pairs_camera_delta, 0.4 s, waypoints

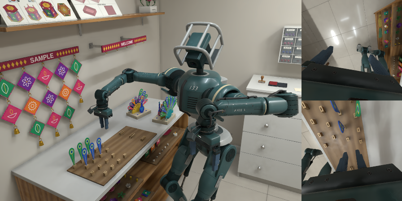R -287 161 1488, 2 93 37, -85 -18 50, 24. L 200 222 911, 3 93 37, -51 -30 80, 110. Base. Camera 1632, -3 -93 -37

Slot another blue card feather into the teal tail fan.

R: position x=-23 y=+33 z=-65 rotation rx=+2.8 ry=-1.3 rz=-2.8 | L: position x=+0 y=+0 z=+0 | base forward=+0 left=+0 turn_left=+0.0
